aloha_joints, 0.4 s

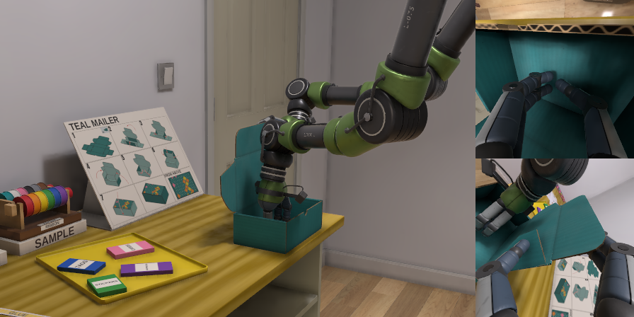R joints 1 24 63 38 -102 -72, 588 -25 206, 4 97 -24, 40 21 89, 77, tips 0 -49 145, 12 46 146, -12 45 147. L joints -21 10 71 -15 -84 -61, 512 35 22, 12 -42 -90, -6 90 -43, 3, tips 0 10 145, 12 -10 147, -12 -10 147. Torso joints 801. Base. Camera -248 1217 478, 59 -78 -20, -80 -60 1
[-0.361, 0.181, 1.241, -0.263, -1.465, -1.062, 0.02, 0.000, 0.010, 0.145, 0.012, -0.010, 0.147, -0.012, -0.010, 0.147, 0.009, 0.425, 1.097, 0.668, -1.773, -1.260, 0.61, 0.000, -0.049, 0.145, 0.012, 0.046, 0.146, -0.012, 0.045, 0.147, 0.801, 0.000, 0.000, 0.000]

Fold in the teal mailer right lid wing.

[-0.359, 0.185, 1.200, -0.267, -1.441, -1.057, 0.30, 0.000, 0.044, 0.151, 0.012, -0.010, 0.147, -0.012, -0.010, 0.147, 0.006, 0.406, 1.111, 0.679, -1.639, -1.459, 0.24, 0.000, -0.027, 0.144, 0.012, 0.030, 0.146, -0.012, 0.030, 0.146, 0.800, 0.000, 0.000, 0.000]
